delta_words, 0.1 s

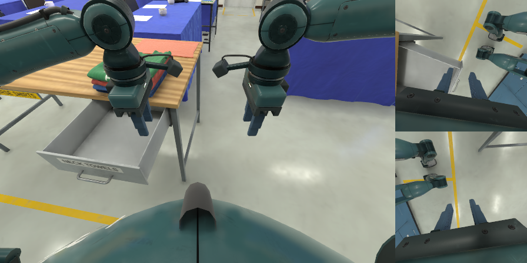R 129 276 273, 2 100 -2, -1 2 100, 39. L -126 274 271, 0 100 0, -1 0 -100, 38. Base. Head 0 48. Camera 1223, 0 74 67, 100 0 0

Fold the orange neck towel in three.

R right 0 L right 0 B517464512
